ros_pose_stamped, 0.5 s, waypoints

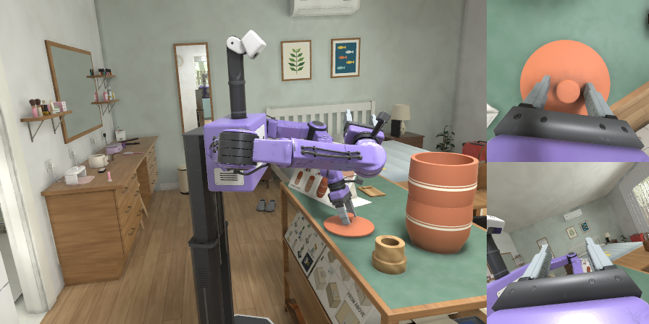R 474 -182 466, -2 92 40, 96 14 -25, 66. L 467 30 43, 34 -13 -93, -37 -93 0, 66. Base. Camera 374 -1227 601, -24 94 -25, 97 24 -6
right_pose: {position: {x: 0.4745, y: -0.1821, z: 0.4655}, orientation: {x: -0.432, y: -0.335, z: -0.495, w: 0.675}}
right_gripper: {position: 0.0661}
left_pose: {position: {x: 0.4665, y: 0.0298, z: 0.0432}, orientation: {x: 0.965, y: -0.184, z: 0.183, w: 0.034}}
left_gripper: {position: 0.0662}
base: {forward: 0.0000, left: 0.0000, turn_left: 0.000}

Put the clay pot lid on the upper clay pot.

right_pose: {position: {x: 0.4746, y: -0.1811, z: 0.4654}, orientation: {x: -0.432, y: -0.335, z: -0.496, w: 0.675}}
left_pose: {position: {x: 0.4690, y: 0.0315, z: 0.0410}, orientation: {x: 0.965, y: -0.184, z: 0.185, w: 0.033}}
base: {forward: 0.0000, left: 0.0000, turn_left: 0.001}
